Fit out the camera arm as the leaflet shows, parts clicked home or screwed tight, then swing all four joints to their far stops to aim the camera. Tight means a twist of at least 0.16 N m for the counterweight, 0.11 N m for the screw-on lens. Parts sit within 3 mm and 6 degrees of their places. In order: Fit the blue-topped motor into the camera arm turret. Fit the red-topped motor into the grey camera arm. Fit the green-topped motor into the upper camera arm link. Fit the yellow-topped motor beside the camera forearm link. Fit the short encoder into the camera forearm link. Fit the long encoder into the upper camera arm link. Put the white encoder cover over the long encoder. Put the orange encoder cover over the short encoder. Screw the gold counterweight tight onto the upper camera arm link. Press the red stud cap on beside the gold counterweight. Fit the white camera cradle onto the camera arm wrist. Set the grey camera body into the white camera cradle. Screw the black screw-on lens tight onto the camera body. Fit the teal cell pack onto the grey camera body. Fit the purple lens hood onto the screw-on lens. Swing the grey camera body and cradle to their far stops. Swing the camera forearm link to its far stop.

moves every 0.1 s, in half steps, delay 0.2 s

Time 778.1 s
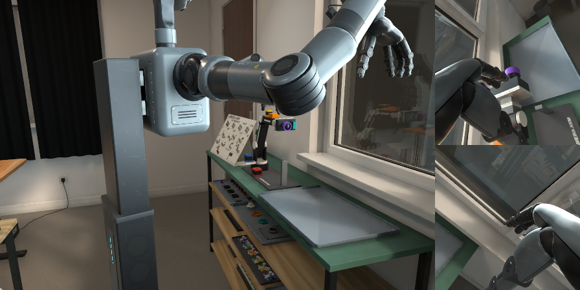C512 R605493451500600500594500535096t517487622i529606623m506607625r482607621e536498390 L564529606504599509440496580096t517513622i529394624m506393625r482393621e467507614

L508502542493440501500
L507502541493440501500
L507500541494440499500
L507502538496442498500
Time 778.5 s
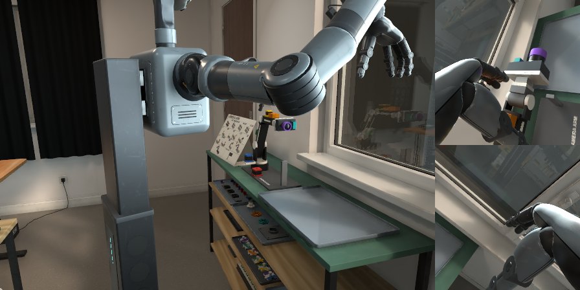C512 R605493451500600500594500535096t517487622i529606623m506607625r482607621e536498390 L566530614500600505411498546096t517513622i529394624m506393625r482393621e462507615

L506508533496450498500
L504518525496462498500
L502534516499478498500
L501542507500490500500
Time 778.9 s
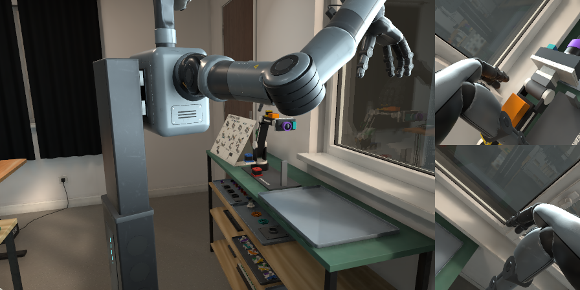C512 R605493451500600500594500535096t517487622i529606623m506607625r482607621e536498390 L568531622499600501400499507096t517513622i529394624m506393625r482393621e459508616

L500528503
L500510500
L499500498502500499500
hold
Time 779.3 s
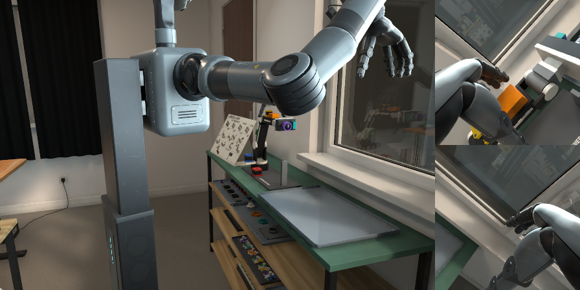C512 R605493451500600500594500535096t517487622i529606623m506607625r482607621e536498390 L568538624499600500400499500096t517513622i529394624m506393625r482393621e457511615

hold
L495526497
L488548492
L467540488498506501500
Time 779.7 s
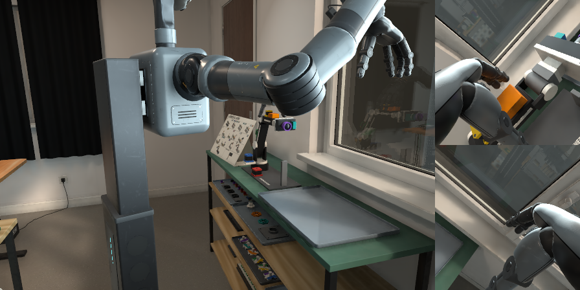C512 R605493451500600500594500535096t517487622i529606623m506607625r482607621e536498390 L568538623500600501400500500096t517513622i529394624m506393625r482393621e457511615

L447512488499514498500
L419504488500522500500
L398502491500528503500
R493496501 L390502503500532503500i499505502
